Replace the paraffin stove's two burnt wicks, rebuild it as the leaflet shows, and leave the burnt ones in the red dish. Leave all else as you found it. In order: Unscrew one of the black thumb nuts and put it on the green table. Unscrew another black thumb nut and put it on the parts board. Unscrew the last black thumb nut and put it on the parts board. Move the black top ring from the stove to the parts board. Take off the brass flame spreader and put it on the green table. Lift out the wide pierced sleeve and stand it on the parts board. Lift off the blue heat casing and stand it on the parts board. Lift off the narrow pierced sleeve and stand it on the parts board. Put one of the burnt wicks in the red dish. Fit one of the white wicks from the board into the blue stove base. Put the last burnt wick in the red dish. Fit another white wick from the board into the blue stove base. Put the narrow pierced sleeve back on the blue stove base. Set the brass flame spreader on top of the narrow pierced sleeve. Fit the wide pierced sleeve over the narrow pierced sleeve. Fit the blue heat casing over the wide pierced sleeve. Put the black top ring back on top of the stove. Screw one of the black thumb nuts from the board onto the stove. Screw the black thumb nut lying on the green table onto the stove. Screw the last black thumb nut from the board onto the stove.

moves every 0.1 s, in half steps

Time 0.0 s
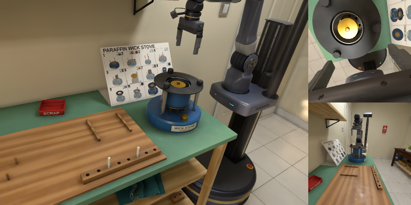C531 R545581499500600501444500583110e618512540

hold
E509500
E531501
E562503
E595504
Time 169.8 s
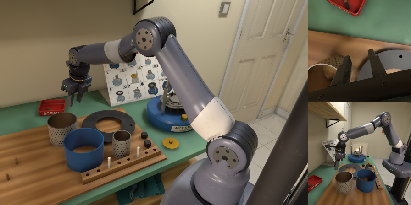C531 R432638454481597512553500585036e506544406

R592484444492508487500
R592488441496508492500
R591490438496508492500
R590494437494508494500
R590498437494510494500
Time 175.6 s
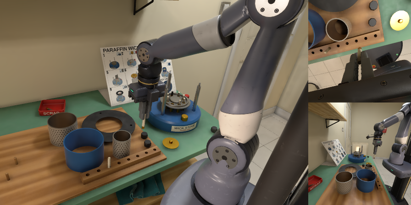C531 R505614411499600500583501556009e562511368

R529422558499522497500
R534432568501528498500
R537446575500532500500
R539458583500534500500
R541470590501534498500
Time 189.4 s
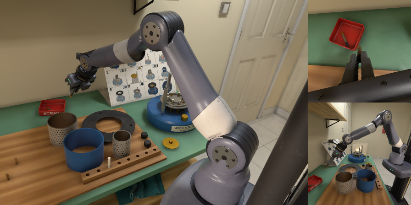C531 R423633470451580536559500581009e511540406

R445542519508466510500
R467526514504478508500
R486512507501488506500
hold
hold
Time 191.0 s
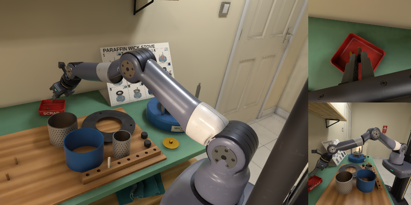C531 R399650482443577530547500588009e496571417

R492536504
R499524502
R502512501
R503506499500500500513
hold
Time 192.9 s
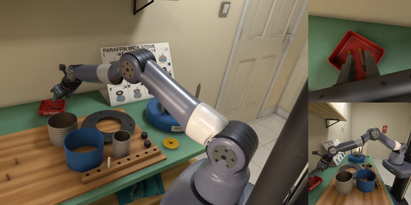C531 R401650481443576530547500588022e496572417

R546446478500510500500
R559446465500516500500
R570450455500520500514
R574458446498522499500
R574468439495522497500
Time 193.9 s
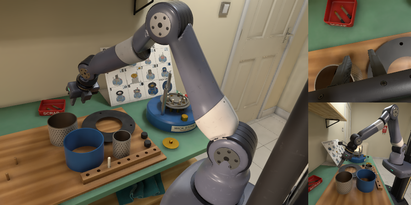C531 R436634449465587535578506562036e514532396

R564502413479524488500
R563502415480522487500
R562502414480522487500
R562502414481522490500
R563502412481522490500
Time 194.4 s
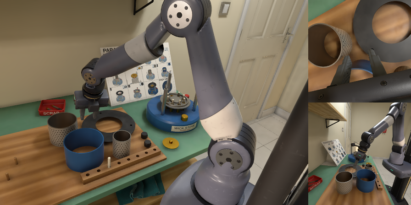C531 R453635425481595524590507543036e522524386

R564502410479522488500
R562502414479522488500
R563502412479522488500
R560500413479522488500
R558500416481522490500
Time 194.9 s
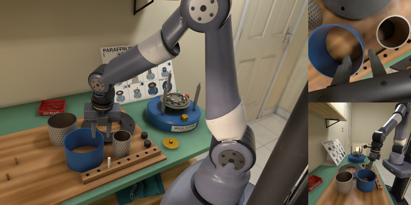C531 R470635401494599509598504522036e531518378

R553500423482520491500
R544500438486516493500
R528500458489510495500
R513500480
R503500495497502498500
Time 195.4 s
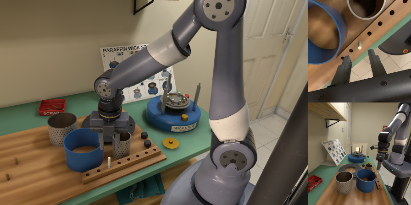C531 R478635389499600500599500511036e536516374

hold
R502498501500500500500
R502498501
R502502501500500500495
R502514501
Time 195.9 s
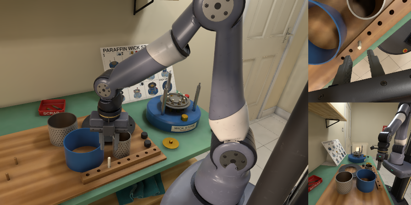C531 R478636389500600500599500511031e536516374

R502528501500500500495
R501538503
R501544503500500500495
R502540501
R502532501
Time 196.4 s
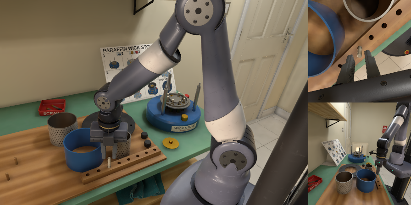C531 R478646390500600500599500511022e528519376

R502528501
R502524501
R502514501
R502504501
hold
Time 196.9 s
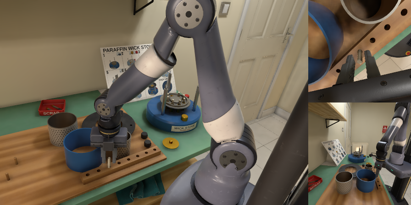C531 R478651390500600500599500511022e524521377

R503498499500500500495
hold
R502500501500500500495
R502500501
R502498501499500502496
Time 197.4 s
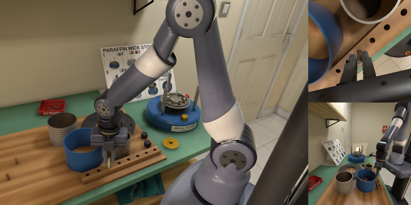C531 R478651390500600500599500511010e524521377

hold
R502500501500500500497
R500500500
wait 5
R502500501
hold
hold
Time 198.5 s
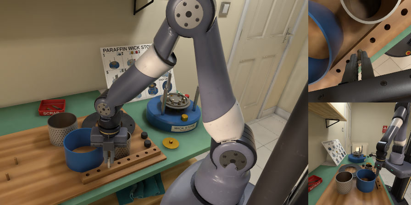C531 R478651390500600500599500511009e524521378

R502480501
R502456501
R502434501500506500500
R503420502500514500500
R507408507500522500500
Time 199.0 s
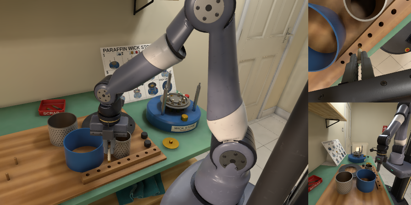C531 R478637390500600500600500506009e534516375

R510400514500528500500
R514400526500530500500
R522404536500532500500
R529410548500538500500
R534420558500542500500
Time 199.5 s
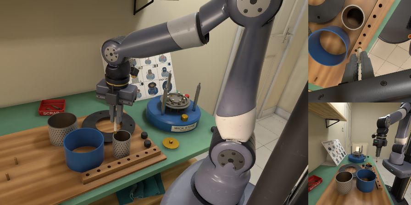C531 R483611398499600500597501475009e553511371

R539436571499548497500
R544448579499556497500
R548462584500558500500
R550472591500556500500
R550482591501550498500
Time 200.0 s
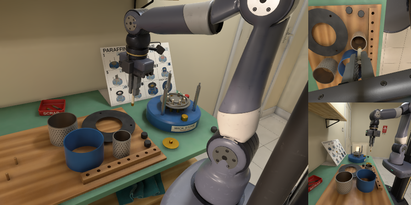C531 R495597420499600499572500431009e559511371

R551490594501548498500
R551496594501544498500
R551500594501544498500
R553502595501544498500
R553502595503542499500
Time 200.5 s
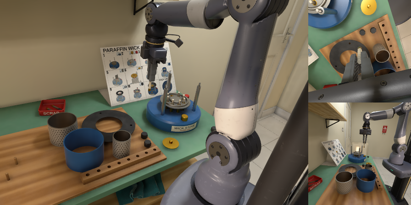C531 R509596445500600499536499407009e556512379

R551502596503544499500
R551504594501546498500
R551508594500548500500
R553512595500552500500
R550516591501556498500
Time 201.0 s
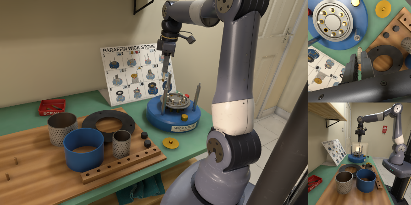C531 R523597471500600499491499400009e553516395

R548522587501558498500
R544530582503552499500
R541538575503542499500
R535556566500532500500
R530572553500522500500
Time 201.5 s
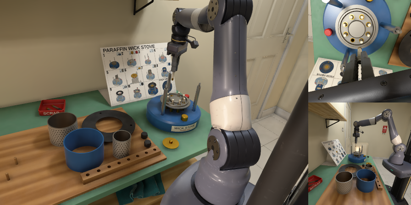C531 R535607492500600499449499414009e554525414

R518574531503516499500
R507566512503510499500
R502552501
R500540500
R499522497
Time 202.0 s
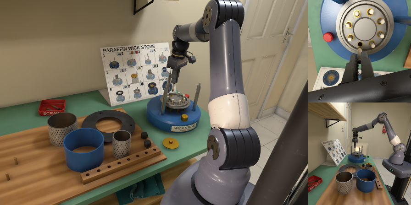C531 R537624497500600500442500418009e553530421

R499506497
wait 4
R499498497
hold
hold
R501498498
hold
hold
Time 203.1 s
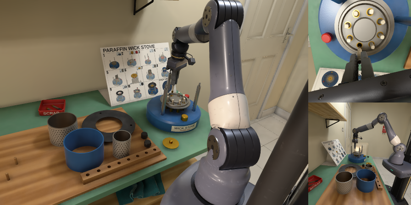C531 R537624497500600500442500418009e553530421

R501504498
R501508498
R500510500
R500510500
R501510498
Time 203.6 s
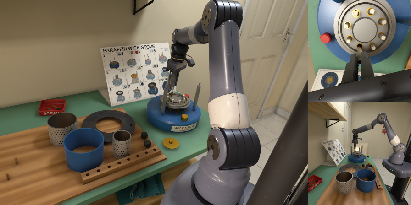C531 R537627497500600500442500418009e553531422

R501512498
R501512498
R501510498
R501508498
R500510500
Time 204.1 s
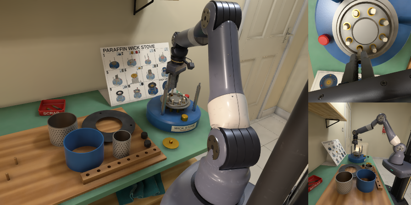C531 R537630497500600500442500418009e553532423

R500510500
R500510500
R500510500
R500510500
R501510498
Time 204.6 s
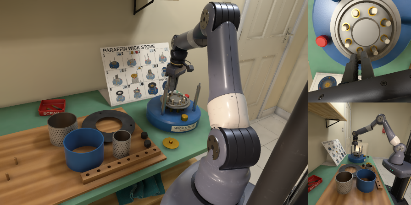C531 R537633497500600500442500418009e552533424

R501510498
R500510500
R500510500
R500510500
R500512500
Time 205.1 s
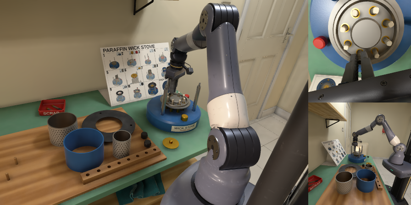C531 R537636497500600500442500418009e552534426

R500512500
R500500500
hold
hold
hold
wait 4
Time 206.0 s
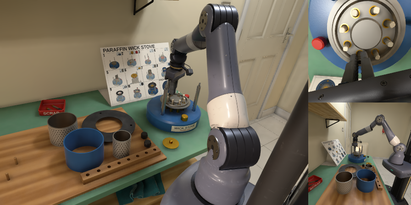C531 R537637497500600500442500418009e552534426

R500500500
R500502500
R500504500
R500504500
hold
R500502500
hold
R500502500
hold
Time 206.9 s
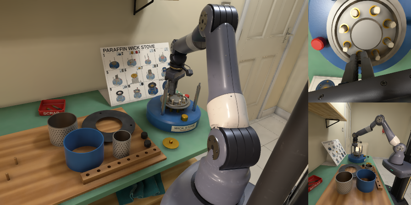C531 R537638497500600500442500418009e552534426

R500504500
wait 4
R500502500
hold
R500504500
hold
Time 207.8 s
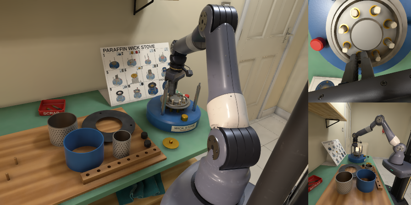C531 R537638497500600500442500418009e552535427

hold
hold
R500502500
hold
R500502500
R500504500
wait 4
R501504498
hold
R501506498500502500500
hold
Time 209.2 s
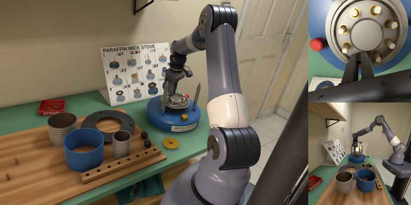C531 R537639497500600500442500419009e552535427

R499504497
R500504500
hold
R501504498
R502502497
hold
R499504497
R501504496
R499504494
R498504496
R497504498
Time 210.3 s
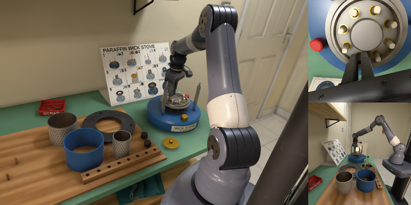C531 R537639497500600500442500419009e552535427

hold
R497502501
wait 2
R501504503
hold
R502502501
R503502502
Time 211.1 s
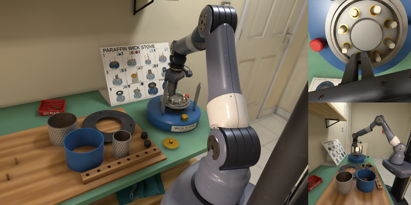C531 R537639497500600500442500419009e552535427

R504504501
R506502499
hold
R507504497
R506504494
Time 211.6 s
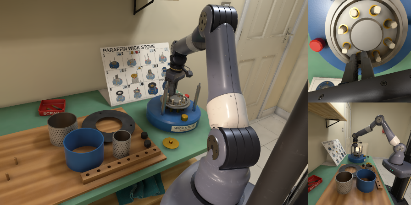C531 R537639497500600500441500419009e552535427

hold
R503502495
R502504494
R501504496500502500500
R499504497
R498502499498502499500
hold
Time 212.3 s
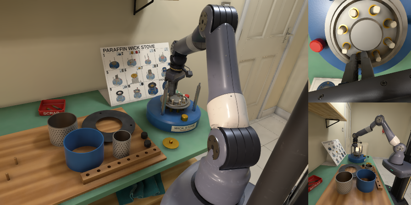C531 R537639497500600500440500420009e552535427

R500504500
hold
R498502499
hold
R496504499
R494504501502500501500
R492502502
R494502501
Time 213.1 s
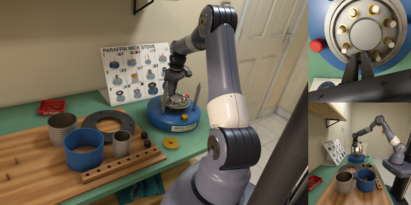C531 R537639497501600500440500420009e552535427

R497504501500500500500
R498504499
R499502497
R501500498500500500500
R502496497
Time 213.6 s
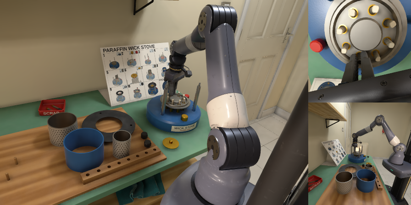C531 R537639497501600500440501420009e552535427

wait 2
R501502498
R501504498
hold
R501504498
hold
R501502498
R502502501
R501502503
hold
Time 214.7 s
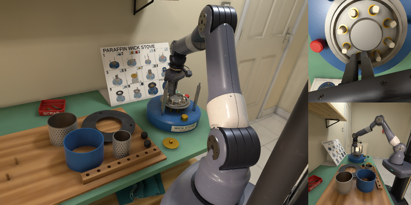C531 R537639497501600499440500420009e552535427

R500502500
R501502498
R501504498
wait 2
R500504500
R501502503
R502502504
R504502505
R503502507
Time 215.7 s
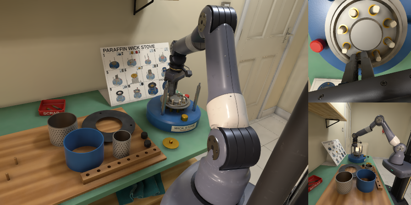C531 R537639497501600499440500420009e552535427

hold
R502502504503500499500
R502502501
R501502498
R501502496
R501502496
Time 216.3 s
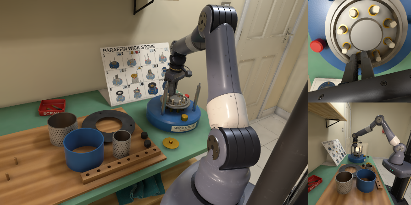C531 R537639497501600500440501420009e552535427

R499502494
hold
R501502496
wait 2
R502502497
R505502496
hold
R506502494
R509502494
R512502493
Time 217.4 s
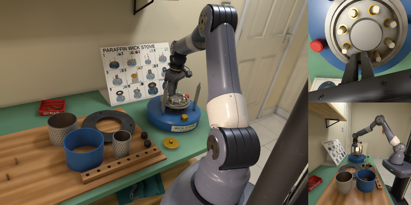C531 R537639497500600501440501420009e552534426

R508502496
R504502498500500500500
R504504498502500501500
R503502499
R500500500500502500500
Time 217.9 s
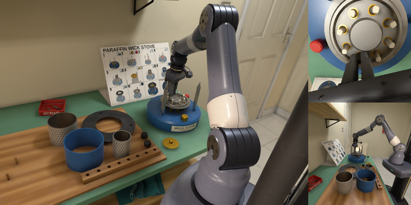C531 R537639497499600501439500421009e552534426

R500496500500504500500
R500498500
R498500499
R498502499
R500502500
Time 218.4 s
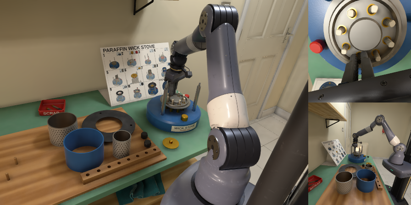C531 R537639497499600501438500422009e552534426

hold
R500504500
R497504491
R495502489
hold
R495502489
R496500492
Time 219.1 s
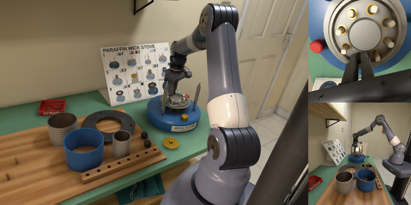C531 R537639497500600502438502422009e552534426

R499496494
R499496497
R500498500
R500502500
R499504497
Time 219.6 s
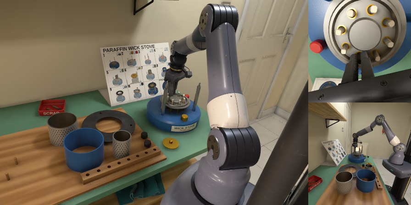C531 R537639497500600501438501422009e552534426

R499504497
hold
hold
R501502498
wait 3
R498504499
hold
R497502501
R494502501
R492502502
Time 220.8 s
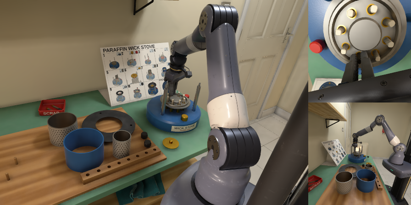C531 R537639497500600501438501422009e552534426

hold
R493502503
R496502502
R500502500
R501502498
R502502497
R502502497
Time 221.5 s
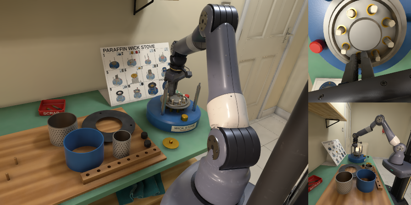C531 R537639497499600501438501422009e552534426

hold
R504502498500502500500
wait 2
R501502498
R502502501
hold
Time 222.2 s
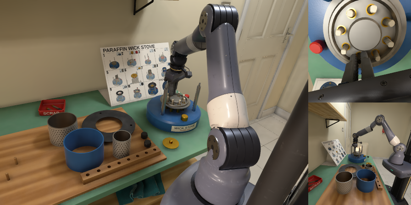C531 R537639497499600501437500422009e552534426

R502504504
R501502506
R501502506
R502502508
R501502506
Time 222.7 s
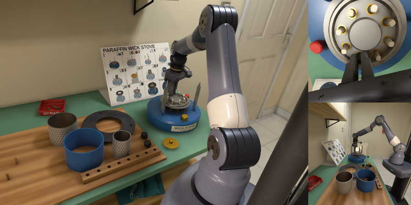C531 R537639497499600500437500422009e552535427

R502502504
R502502501
R501502498
R502502497
R502502497
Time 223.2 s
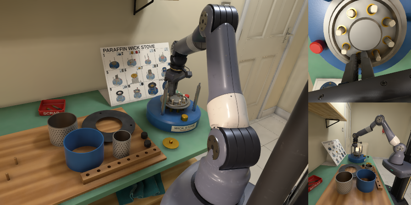C531 R537639497499600501437500422009e552534426

R502502497
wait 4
R503502499
R504504501
R507502500
R507502500
R508502503
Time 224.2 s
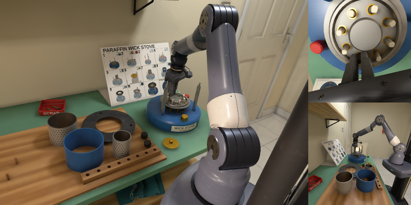C531 R537639497499600501437500422009e553534426

R511502502
hold
hold
R507502500
R506502499
R504502498
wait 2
R501498498500500500500
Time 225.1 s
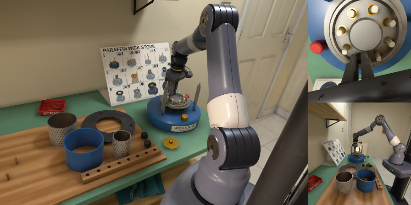C531 R537639497498600501437500422009e553534426

hold
hold
hold
R501500498500500500511
hold
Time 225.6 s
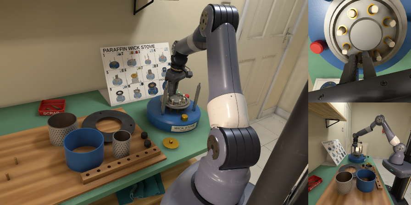C531 R537639497498600501437500422018e553534426

R501500498
hold
R501498498
R502484497501500498500
R502462497
